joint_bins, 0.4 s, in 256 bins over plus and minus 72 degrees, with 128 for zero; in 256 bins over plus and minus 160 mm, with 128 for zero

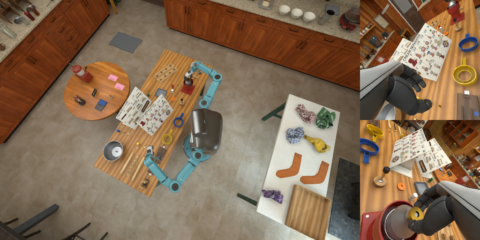R joints 85 113 -86 82 130 -68 -70, 278 -633 233, 0 0 -100, 87 50 0, 27, tips 14 25 124, 24 67 125, 7 67 125. L joints 102 66 -79 104 110 -71 -22, 474 262 337, 0 0 -100, -50 87 0, 28, tips 15 -26 124, 24 -68 125, 6 -68 125. Torso joints 316. Base. Camera 142 364 1762, 9 -30 -95, -98 -18 -3

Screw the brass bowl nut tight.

100 146 137 164 93 178 222 29 129 133 127 128 125 127 127 126 127 128 128 128 128 128 128 128 73 128 128 128 128 128 128 128 128 128 127 128 128 128
